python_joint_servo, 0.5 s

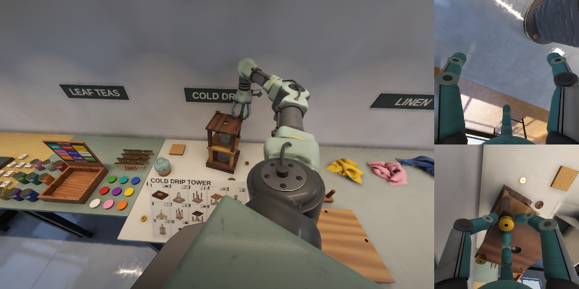R joints 74 83 -66 56 124 -118 -92, 343 -732 338, 0 1 -100, -24 97 1, 35, tips 0 -25 147, 22 13 146, -22 12 147. L joints 110 26 68 127 33 109 79, 95 538 451, 0 0 -100, 0 -100 0, 142, tips 0 82 147, 71 -41 147, -71 -41 147. Torso joints 496. Base. Head -57 43. Camera 70 -71 777, 40 -61 -69, -84 -55 0
right.servo_j([1.285, 1.454, -1.149, 0.976, 2.165, -2.056, -1.612])
right.gripper.move(0.035)
right.move_thumb(0.000, -0.025, 0.147)
right.move_index(0.022, 0.013, 0.146)
right.move_middle(-0.022, 0.012, 0.147)
left.servo_j([1.914, 0.452, 1.187, 2.215, 0.580, 1.898, 1.378])
left.gripper.move(0.142)
left.move_thumb(0.000, 0.082, 0.147)
left.move_index(0.071, -0.041, 0.147)
left.move_middle(-0.071, -0.041, 0.147)
torso.move(0.496)
base.move(0.000, 0.000, 0.000)
head.move(-0.991, 0.755)

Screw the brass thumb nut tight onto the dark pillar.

right.servo_j([1.302, 1.454, -1.160, 0.983, 2.162, -2.067, -2.822])
right.gripper.move(0.024)
right.move_thumb(0.000, -0.018, 0.147)
right.move_index(0.017, 0.010, 0.146)
right.move_middle(-0.017, 0.009, 0.147)
left.servo_j([1.921, 0.450, 1.180, 2.211, 0.573, 1.898, 1.381])
torso.move(0.494)
